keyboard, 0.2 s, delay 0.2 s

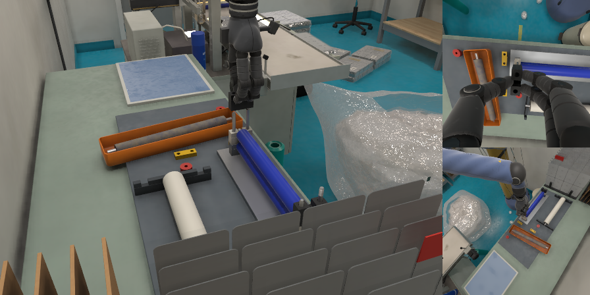R 39 388 839, -2 100 2, 33 3 -94, 13, tips 0 -17 175, 15 18 177, -15 18 177. Base. Camera 1442, -1 54 84, 100 2 0

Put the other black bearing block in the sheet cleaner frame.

> f19 s1 x13
